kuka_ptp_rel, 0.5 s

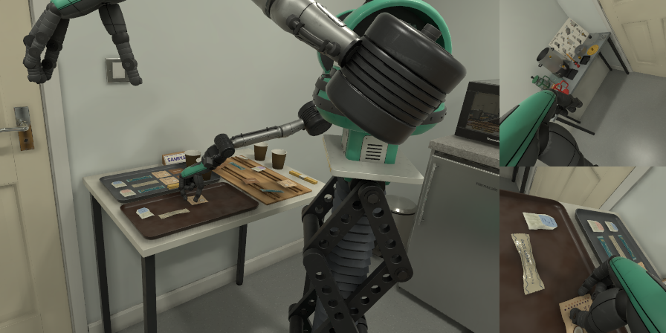R joints 9 35 -35 91 7 -51 48, 466 -227 21, 1 1 -100, 99 -11 1, 10, tips 15 29 125, 15 65 126, 7 43 74, -9 40 66, -21 39 60. L joints 65 82 -36 113 72 -90 40, 441 395 501, 1 0 -100, -96 -26 -1, 96, tips 15 12 123, 21 -106 124, 4 -106 125, -13 -107 122, -28 -104 102. Torso joints 416. Base. Camera 170 878 576, 9 -93 -35, -99 -12 7

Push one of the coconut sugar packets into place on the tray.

R: PTP_REL {A1 -0.05, A2 -0.65, A3 0.36, A4 0.48, A5 -1.01, A6 -1.36, A7 1.20}
R: GRIP(9.4)
L: PTP_REL {A1 -0.03, A2 0.03, A3 -0.01, A4 -0.05, A5 0.02, A6 0.06, A7 -0.04}
